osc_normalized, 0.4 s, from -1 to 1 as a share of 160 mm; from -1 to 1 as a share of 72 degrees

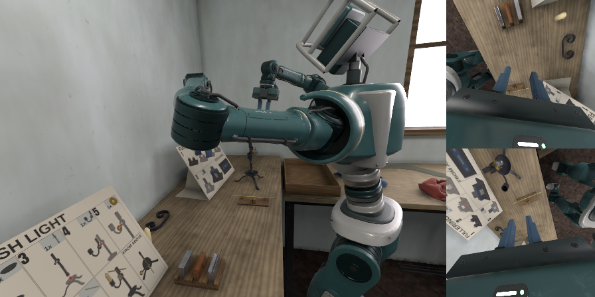R 403 -87 390, 9 19 -98, -95 -27 -14, 23. L 363 327 322, -1 0 -100, 100 0 -1, 40. Base. Camera -128 755 498, 66 -70 -25, -74 -67 -7

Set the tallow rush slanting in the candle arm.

[-0.099, 0.082, 0.001, 0.026, 0.010, -0.226, 0.58, 0.000, 0.000, 0.000, 0.000, 0.000, 0.000, 0.26, 0.000, 0.000, 0.000]
